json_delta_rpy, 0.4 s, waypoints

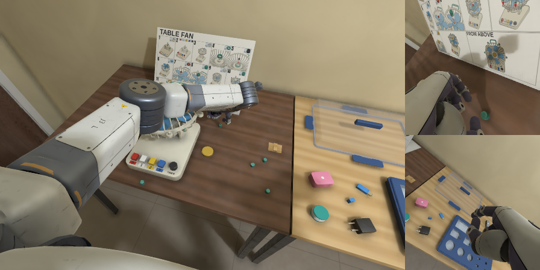R 280 -452 424, 0 0 -100, 100 0 0, 0, tips 33 78 94, 29 110 121, 5 41 64, -10 38 59, -22 37 54. L 688 118 40, 0 0 -100, -50 -87 0, 14, tips 17 -26 106, 17 -68 107, 7 -44 74, -10 -40 66, -22 -39 60. Base. Head 17 50. Camera 124 22 630, 61 18 -77, 29 -96 0

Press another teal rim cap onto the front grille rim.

{"right": {"position": {"x": -0.3, "y": 0.4, "z": 0.2}, "rotation": {"roll": -0.1, "pitch": 0.0, "yaw": -0.1}, "middle": {"middle_x": 0.0, "middle_y": 0.0, "middle_z": -0.1}, "ring": {"ring_x": 0.0, "ring_y": 0.3, "ring_z": 0.3}, "little": {"little_x": 0.2, "little_y": 0.0, "little_z": -0.1}}, "left": {"position": {"x": -0.1, "y": -0.8, "z": -16.1}, "rotation": {"roll": 0.1, "pitch": -0.1, "yaw": -0.1}, "index": {"index_x": -0.1, "index_y": -0.2, "index_z": 0.2}, "middle": {"middle_x": 0.0, "middle_y": 0.0, "middle_z": 0.1}, "ring": {"ring_x": 0.0, "ring_y": 0.0, "ring_z": -0.3}, "little": {"little_x": 0.4, "little_y": -0.5, "little_z": -0.4}}}
